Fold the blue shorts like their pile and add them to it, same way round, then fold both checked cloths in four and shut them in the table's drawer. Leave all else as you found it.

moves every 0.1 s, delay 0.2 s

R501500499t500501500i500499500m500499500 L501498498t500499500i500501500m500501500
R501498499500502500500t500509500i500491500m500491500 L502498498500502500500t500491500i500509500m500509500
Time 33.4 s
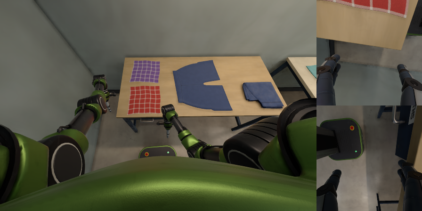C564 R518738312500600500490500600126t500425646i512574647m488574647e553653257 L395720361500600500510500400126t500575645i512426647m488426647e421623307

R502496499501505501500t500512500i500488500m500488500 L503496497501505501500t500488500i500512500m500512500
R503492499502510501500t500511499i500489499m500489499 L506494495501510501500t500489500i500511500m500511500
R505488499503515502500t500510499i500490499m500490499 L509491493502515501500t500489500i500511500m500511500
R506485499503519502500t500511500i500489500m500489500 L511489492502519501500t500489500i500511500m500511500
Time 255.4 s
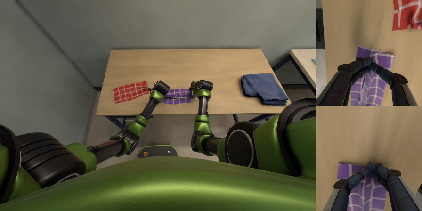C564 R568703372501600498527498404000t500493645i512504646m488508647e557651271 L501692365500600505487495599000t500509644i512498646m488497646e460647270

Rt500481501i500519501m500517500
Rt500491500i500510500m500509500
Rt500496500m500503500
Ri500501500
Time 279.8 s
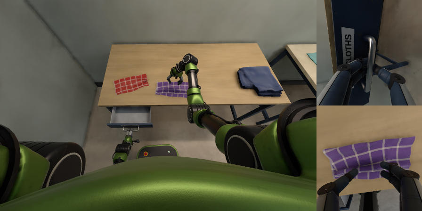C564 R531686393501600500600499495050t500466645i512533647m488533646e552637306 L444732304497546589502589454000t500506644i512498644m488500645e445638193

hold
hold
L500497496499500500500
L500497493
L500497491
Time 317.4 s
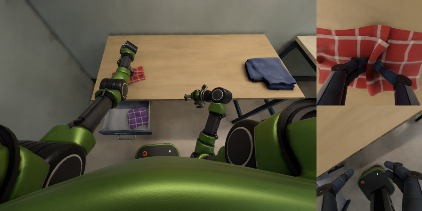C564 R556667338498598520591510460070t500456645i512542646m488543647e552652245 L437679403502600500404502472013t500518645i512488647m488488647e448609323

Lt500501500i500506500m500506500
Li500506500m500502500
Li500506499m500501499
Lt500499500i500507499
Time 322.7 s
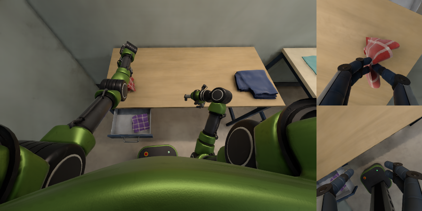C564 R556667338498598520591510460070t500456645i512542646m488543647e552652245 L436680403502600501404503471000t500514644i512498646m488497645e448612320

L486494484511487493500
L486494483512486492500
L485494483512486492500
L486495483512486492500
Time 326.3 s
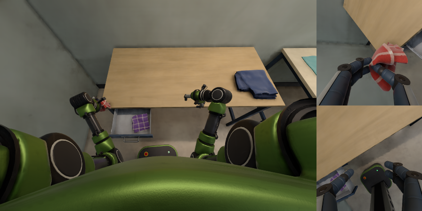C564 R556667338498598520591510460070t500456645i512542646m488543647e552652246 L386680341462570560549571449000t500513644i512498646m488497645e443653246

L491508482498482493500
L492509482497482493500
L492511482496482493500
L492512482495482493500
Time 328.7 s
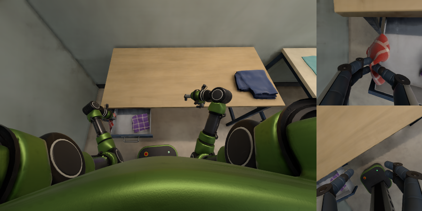C564 R556667338498598520591510460070t500456645i512542646m488543647e552652246 L402718322474596502596526504000t500513644i512498646m488497645e444653246

L526501500
L519500500
L511500500
hold
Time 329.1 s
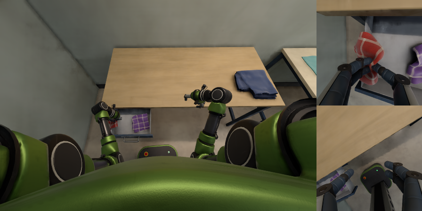C564 R556667338498598520591510460070t500456645i512542646m488543647e552652246 L411720323473596502596526503000t500513644i512498646m488497645e445653243

hold
hold
hold
hold
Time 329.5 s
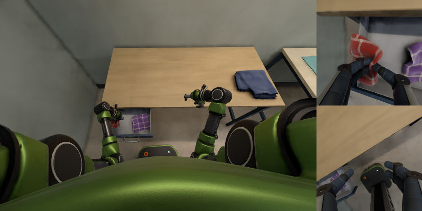C564 R556667338498598520591510460070t500456645i512542646m488543647e552652246 L414720323474596503596526503000t500513644i512498646m488497645e446653242

hold
hold
hold
L504500500502500499500
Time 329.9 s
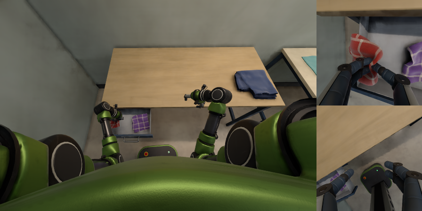C564 R556667338498598520591510460070t500456645i512542646m488543647e552652246 L414720323474596503596526503000t500513644i512498646m488497645e446653242

L509502500503500498500
L516504500505501496500
L521506501507501495500
L525507501508501494500
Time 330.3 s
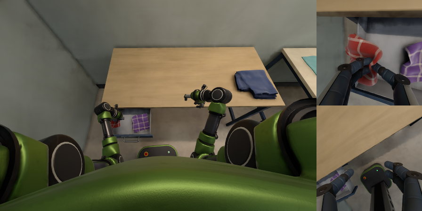C564 R556667338498598520591510460070t500456645i512542646m488543647e552652246 L417720323476597506597524504000t500513644i512498646m488497645e446653240

L526509501508501494500
L526510500508501495500
L525511500507501495500
L525511500506501496500
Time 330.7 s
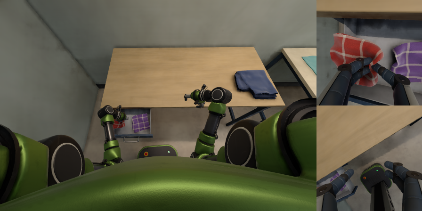C564 R556667338498598520591510460070t500456645i512542646m488543647e552652246 L426723325482597515598517505000t500513644i512498646m488497645e448652235

L524511501505501496500
L520509500504501497500
L513507500
L507503500
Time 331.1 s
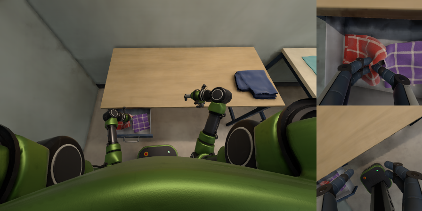C564 R556667338498598520591510460070t500456645i512542646m488543647e552652246 L434728325487597521599513505000t500513644i512498646m488497645e448652232

L503501499501500499500
hold
hold
hold
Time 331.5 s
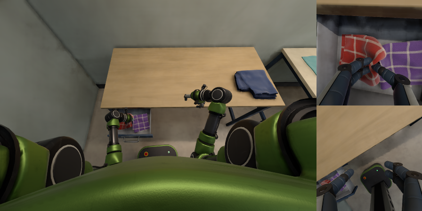C564 R556667338498598520591510460070t500456645i512542646m488543647e552652246 L436729325488597522599512504000t500513644i512498646m488497645e448652231

L501501499500500501500
L502503499499500502500
L504507499498500503500
L505509498498500503500
L505511497497499504500
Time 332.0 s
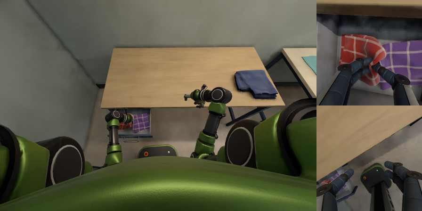C564 R556667338498598520591510460070t500456645i512542646m488543647e552652246 L436729325486597522599513505000t500513644i512498646m488497645e448652232

L504511497497499504500
L503511497496499505500
L503511496496499505500
L502509496496499504500
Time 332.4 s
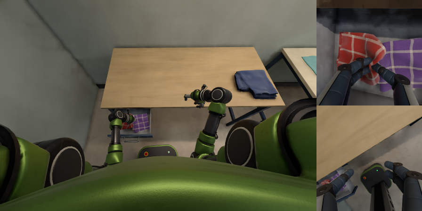C564 R556667338498598520591510460070t500456645i512542646m488543647e552652246 L438733325482597518598518505000t500513644i512498646m488497645e447652233

L501506497
L501503498
hold
hold
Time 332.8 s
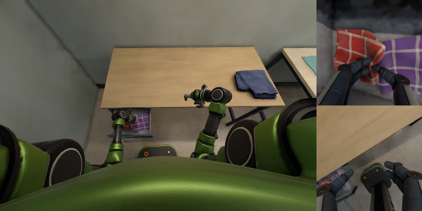C564 R556667338498598520591510460070t500456645i512542646m488543647e552652246 L438736324477596514597522505000t500513644i512498646m488497645e446652234

hold
L500499499t500493497i500505497m500504498
L500498499t500508501i500487502m500487502
L501495499499500499500t500525502i500467502m500467502
L502493499498501497500t500530502i500462501m500462501
L505487499497501493500
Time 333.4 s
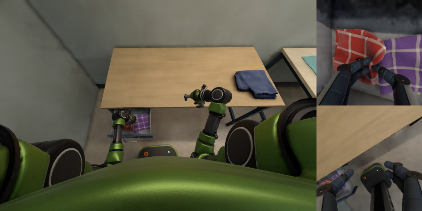C564 R556667338498598520591510460070t500456645i512542646m488543647e552652246 L439736324478597513597522505008t500516644i512492646m488491646e446652234

L506481499497501491500
L504476499498502493500i500494499
L501473498500504496500
L499473497501505498500t500501500
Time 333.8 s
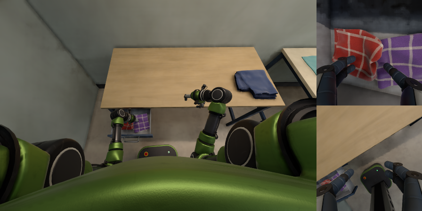C564 R556667338498598520591510460070t500456645i512542646m488543647e552652246 L440731323485598511599514503067t500543645i512459647m488458647e446652235

L497473496502506499500
L496475495503507501500
L496477494504508503500
L496480492505508505500
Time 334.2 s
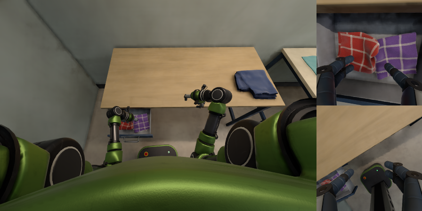C564 R556667338498598520591510460070t500456645i512542646m488543647e552652246 L440722323489598513599512497070t500544645i512457647m488457646e447652232

L496482490506509506500
L496484487506509506500
L496485487505508505500
L497489489504506504500
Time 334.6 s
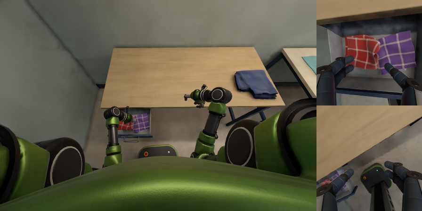C564 R556667338498598520591510460070t500456645i512542646m488543647e552652246 L439715320485597521598518488070t500544645i512457647m488457646e449651226

L497492492503504503500
hold
hold
L500499499500501500500
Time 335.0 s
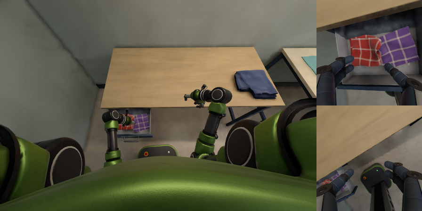C564 R556667338498598520591510460070t500456645i512542646m488543647e552652246 L437711317482595526596523482070t500544645i512457647m488457646e450650222

hold
hold
L499503501t500496500i500504500m500504500
L498507503t500495500i500505500m500505500
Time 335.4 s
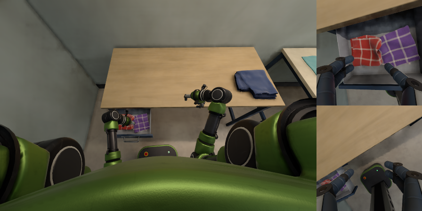C564 R556667338498598520591510460070t500456645i512542646m488543647e552652246 L437711317482595527595524481070t500544645i512457647m488457646e450650221

L497513507t500495500i500505500m500505500
L496517510t500495500i500505500m500505500
L496520512t500495500i500505500m500505500
L496521511t500495500i500505500m500505500
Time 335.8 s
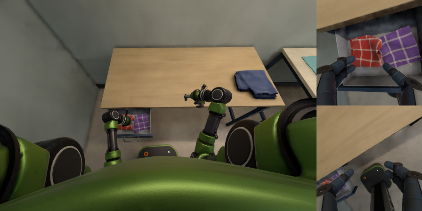C564 R556667338498598520591510460070t500456645i512542646m488543647e552652246 L437714319482595527595524481060t500539645i512462647m488462647e449651224

L497522509t500495500i500505500m500505500
L498523508t500495500i500505500m500505500
L499523506t500495500i500505500m500505500
L500523505t500495500i500505500m500505500
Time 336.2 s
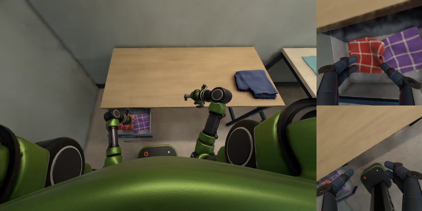C564 R556667338498598520591510460070t500456645i512542646m488543647e552652246 L435722323482595526595523481049t500533646i512467647m488467647e448651229

L500518503t500495500i500505500m500505500
L501513501t500495500i500505500m500505500
L501506500t500495500i500505500m500505500
Lt500495500i500505500m500505500
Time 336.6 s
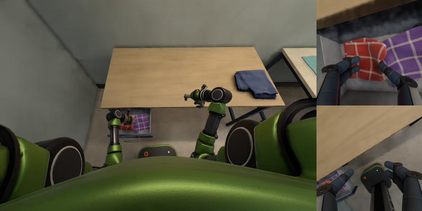C564 R556667338498598520591510460070t500456645i512542646m488543647e552652246 L435729324482595526595524481037t500527646i512473647m488473647e448652232

L500500499t500495500i500505500m500505500
Lt500495500i500505500m500505500
Lt500495500i500505500m500505500
Lt500495500i500505500m500505500
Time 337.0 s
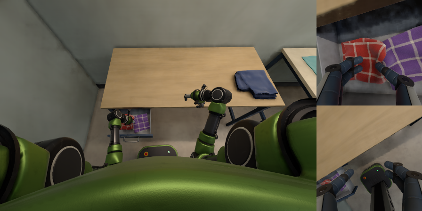C564 R556667338498598520591510460070t500456645i512542646m488543647e552652246 L435731325482595527595524481025t500521646i512479647m488479647e447652232

L500501499t500495500i500505500m500505500
L501502500t500495500i500505500m500505500
L502503500t500495500i500505500m500505500
L503504500t500499500i500501500m500501500
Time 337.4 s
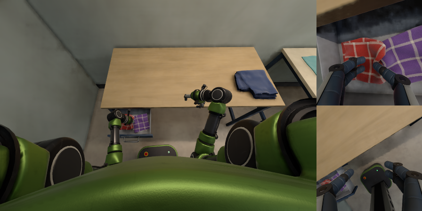C564 R556667338498598520591510460070t500456645i512542646m488543647e552652246 L435731325482595527595524481013t500515646i512485647m488485647e447652232

L503505499t500495498i500504499m500504499
L503506499t500498499i500502499m500502499
L503506500t500493497i500505498m500505498
L504505500t500490496i500508497m500508497
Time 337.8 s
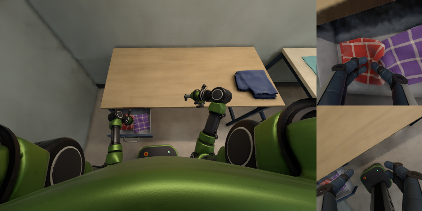C564 R556667338498598520591510460070t500456645i512542646m488543647e552652246 L436733325482595527595524481005t500510645i512488646m488489646e447652232

L505505500t500490495i500508497m500508497
L505504499t500506503i500498502m500498502
L505504499
L505504499m500496502
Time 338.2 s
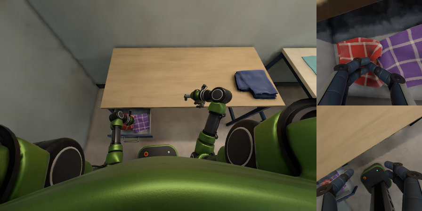C564 R556667338498598520591510460070t500456645i512542646m488543647e552652246 L438735325482595527595524481000t500503642i512494644m488494644e447652233

L506504499
L506504500
L506504500
L505504500
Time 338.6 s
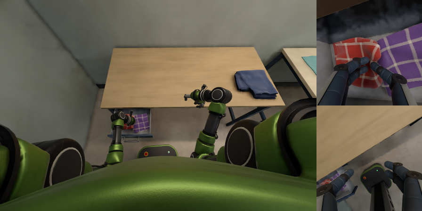C564 R556667338498598520591510460070t500456645i512542646m488543647e552652246 L439736325482595527595524481003t500511645i512491647m488490646e447652233

L505504499
L505505499
L505505499
L505504500
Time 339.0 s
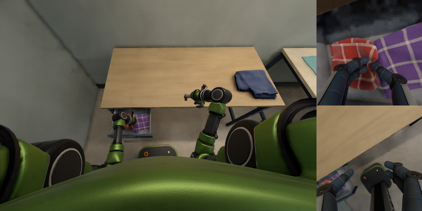C564 R556667338498598520591510460070t500456645i512542646m488543647e552652246 L441738325482595527595524481004t500511645i512491647m488490647e446652233

L504503500
L503503500
L502502499
hold
